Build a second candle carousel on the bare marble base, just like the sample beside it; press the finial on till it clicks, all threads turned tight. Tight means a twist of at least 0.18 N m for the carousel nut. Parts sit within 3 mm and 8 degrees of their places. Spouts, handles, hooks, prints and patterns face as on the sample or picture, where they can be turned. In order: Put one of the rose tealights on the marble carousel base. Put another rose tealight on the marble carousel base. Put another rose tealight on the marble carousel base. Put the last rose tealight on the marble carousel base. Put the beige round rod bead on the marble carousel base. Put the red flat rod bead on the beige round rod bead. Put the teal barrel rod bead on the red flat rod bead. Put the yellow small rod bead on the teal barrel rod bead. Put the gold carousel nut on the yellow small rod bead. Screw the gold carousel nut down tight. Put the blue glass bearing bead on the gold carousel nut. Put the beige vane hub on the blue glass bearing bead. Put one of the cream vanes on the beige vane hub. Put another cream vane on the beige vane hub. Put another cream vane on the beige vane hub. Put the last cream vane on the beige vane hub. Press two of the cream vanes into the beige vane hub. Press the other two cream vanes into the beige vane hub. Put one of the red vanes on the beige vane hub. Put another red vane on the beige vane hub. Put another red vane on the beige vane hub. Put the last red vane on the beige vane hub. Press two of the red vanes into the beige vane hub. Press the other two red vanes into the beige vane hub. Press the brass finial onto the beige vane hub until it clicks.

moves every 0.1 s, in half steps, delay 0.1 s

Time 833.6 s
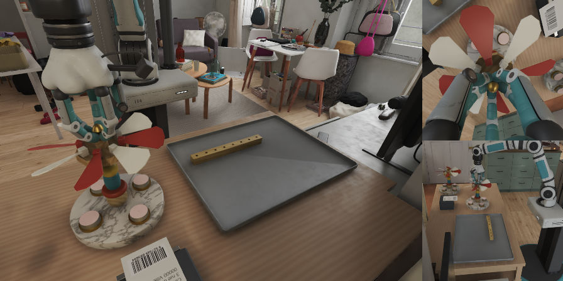C534 R449553336500600500420500441010t500487645i512494645m508511644r491509644l488497644e434470435

hold
R500496502
hold
Rt500507496i490505494m493490494r508491494l510503494
Rt500502499i497502498m498497498r503497498l504501498
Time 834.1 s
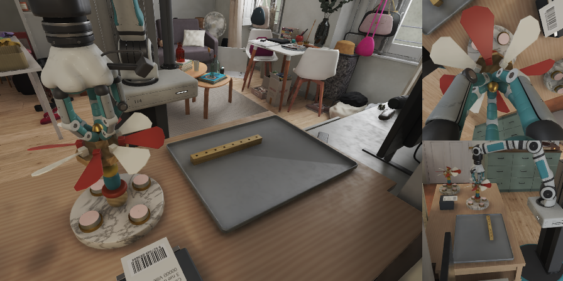C534 R449553336500600500420500441010t500487645i512494645m508511645r491509644l488497644e434470435

R500496502t500499500i501500500m500500499r500500499l499500500
R498492502m500500499r500500499
R498490502t500499500m500500499r500500499
R500480502i500500499m500501500r500501500l499500500
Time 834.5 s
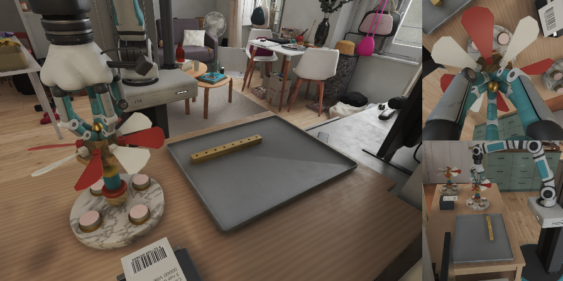C534 R449552336500600500420500441014t500485645i513493646m509512645r490511645l486496645e434470435

R500472502t500497500i502499500m502502500r498502500l497499500
R498472502i503499500m502502500r498502500
R498476502
R500484502i501500500m500501500r500501500
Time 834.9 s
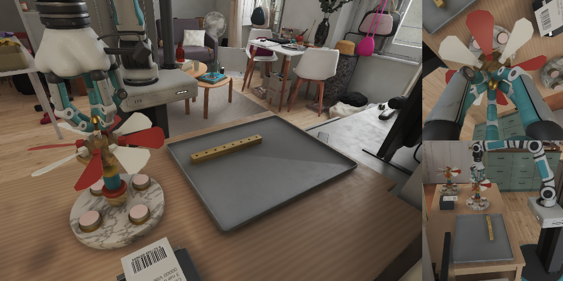C534 R449547336500600500420500441019t500483645i516493645m511514645r489513645l484495645e434469436

R500494502
Rt500499500i501500500
Rt500498501i502501501m501501501r500502501l498499501
hold
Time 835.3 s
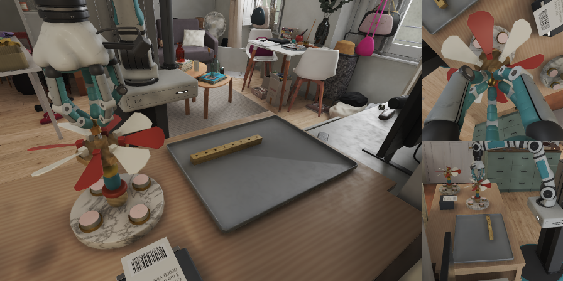C534 R449545336500600500420500441020t500482645i517493645m510515645r489514645l483495645e434469436

Rl499499501
Ri501500500
Rr499500500
hold
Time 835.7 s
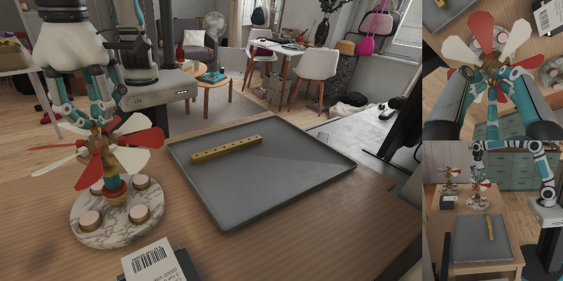C534 R449546336500600500420500441022t500481646i518493646m511515646r489515646l482494646e434469436

Rt500503500i497502500m499499501r499502501l502501500
Rt500505500m498498501l503501500
Ri496502501m498497501l504501501
Rt500505500i496501500m497496500
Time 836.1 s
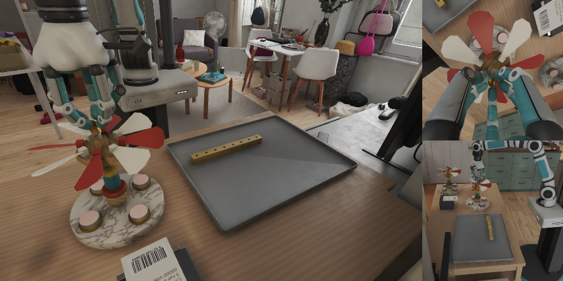C534 R449546336500600500420500441020t500485646i516495647m510514647r487517646l484495646e434469436

Rt500505500i495501500m497496500l504501500
Rt500505500i495502500m497495500l505502500
Rt500505500i495502500m497495500l505502500
Rt500505500i494502500m496495500l506502500
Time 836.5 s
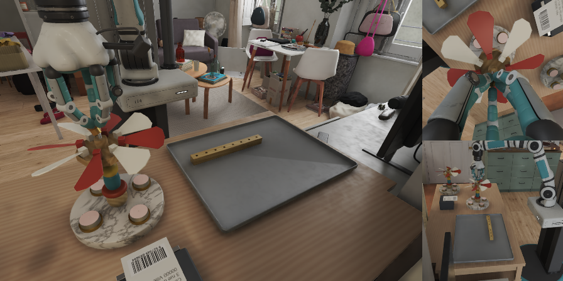C534 R449546336500600500420500441014t500489647i512496647m507510647r487517647l488496647e434469436

Rt500506499i492502501m495493501l507502500
Rt500505499i491502501l508502501
Rt500505497i492502494m496493494r503496498l508501495
Rt500507496i490503492m496491494r505494498l509501493
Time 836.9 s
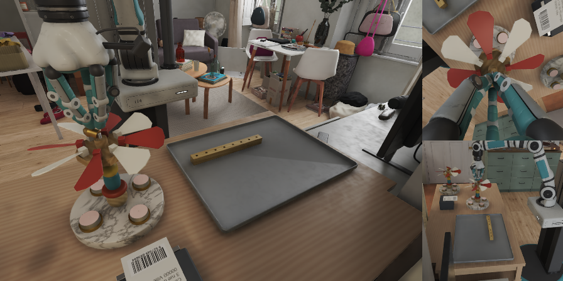C534 R449546336500600500420500441010t500491649i510497651m503508650r487517647l490499651e434469436

Rt500507496i490503493l509501493
Ri491502495m498493497l508501495
hold
Ri491502495
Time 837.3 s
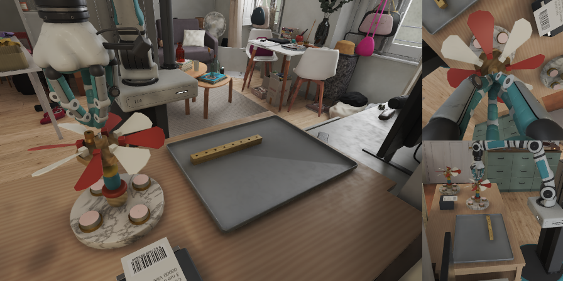C534 R449546336500600500420500441005t500492647i511498649m501506648r490514646l490499648e434469436

Rm498493497
hold
Rt500505497l508501496
Rm497493497
hold
Ri492503495
hold
R496498501498506498500t500503498i494502496m499496497r502498499l505501496
R493498503499516492500t500494499i503499498m504503498r499502499l497498498
R489498504499526484500t500484500i513495499m510512499r496506501l487495499
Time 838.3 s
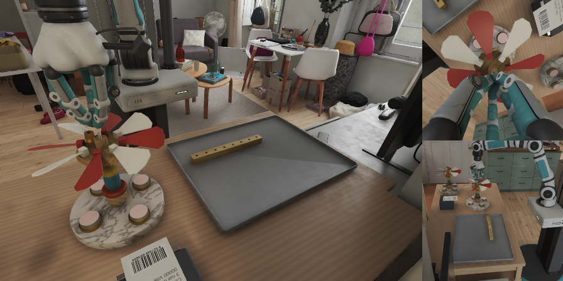C534 R449546336501600499419500442005t500492647i511499649m501506648r490514646l490499648e434469436

R485498504498538477500t500482500i515495499m512515499r495507501l485494500
R483498505498544473500t500487500l487495500
R483500505501548472500i506497500m506507500l493497500
R483500505503548470500l498498500
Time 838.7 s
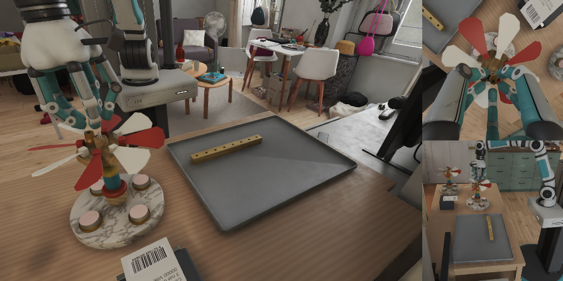C534 R447546337516599496407514465031t500475647i524494647m511518646r486520647l477494647e430468439

R483500505507548471500m502501500
R483498505509544471500
R483498505509540471500t500501500
R487500504508534475500i499499500m501500500l501500500
